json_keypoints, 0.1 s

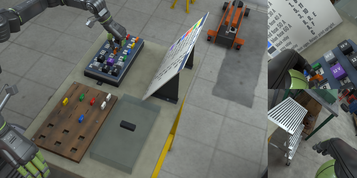R 597 -272 283, 0 0 -100, 100 0 0, 96, tips 15 -12 123, 21 106 124, 4 106 125, -13 107 122, -28 104 102. L 469 474 79, -1 0 -100, -99 -11 1, 0, tips 15 -38 124, 16 -57 125, 6 -45 63, -10 -43 56, -22 -42 51. Camera 1019 -614 1138, -26 63 -73, 89 45 7
{"right": {"points": [597.4, -271.6, 402.5, 539.2, -271.8, 282.7, 655.2, -271.8, 282.4], "thumb": [15.0, -12.1, 123.1], "index": [21.1, 105.6, 124.2], "middle": [4.0, 106.3, 125.3], "ring": [-12.5, 106.7, 121.6], "little": [-28.1, 104.4, 102.2]}, "left": {"points": [469.6, 474.7, 198.5, 459.0, 473.4, 78.6, 478.9, 475.5, 78.5], "thumb": [15.1, -37.8, 124.1], "index": [16.3, -57.0, 124.8], "middle": [6.5, -44.9, 63.0], "ring": [-10.1, -42.5, 55.9], "little": [-22.1, -41.5, 50.6]}}

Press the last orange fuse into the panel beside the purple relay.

{"right": {"points": [597.4, -271.5, 402.6, 539.2, -271.7, 282.7, 655.2, -271.6, 282.5]}, "left": {"points": [469.6, 474.4, 198.7, 458.8, 473.1, 78.8, 479.3, 475.3, 78.7], "thumb": [16.7, -47.7, 120.7], "index": [17.8, -47.1, 121.4], "middle": [6.5, -44.3, 63.2], "ring": [-10.6, -42.1, 56.5], "little": [-21.7, -41.5, 50.5]}}
